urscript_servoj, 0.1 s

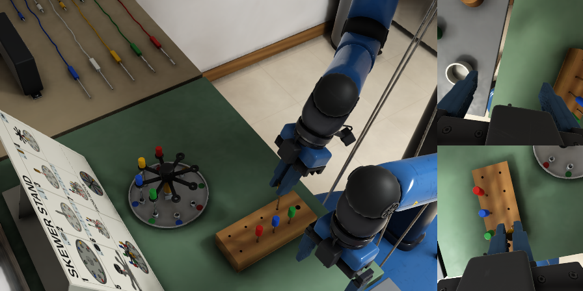R joints -30 7 106 -13 -94 33, 497 -31 128, 37 -4 -93, -11 -99 0, 12. L joints -7 17 95 -1 -102 7, 563 160 131, 17 0 -99, 0 -100 0, 94. Torso joints 801. Base. Camera 970 361 954, -40 -50 -77, -80 59 3
servoj([-0.5259, 0.1147, 1.8451, -0.2243, -1.6418, 0.5841]) # right
rq_move(221) # right
servoj([-0.1249, 0.2911, 1.6583, -0.0237, -1.7794, 0.1177]) # left
rq_move(0) # left
set_torso([0.801])
set_base([0.000, 0.000, 0.0000])

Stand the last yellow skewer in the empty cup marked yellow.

servoj([-0.4694, 0.1298, 1.8901, -0.2084, -1.6918, 0.5212]) # right
rq_move(254) # right
servoj([-0.1257, 0.2921, 1.6568, -0.0237, -1.7791, 0.1186]) # left
set_base([0.000, 0.000, -0.0001])
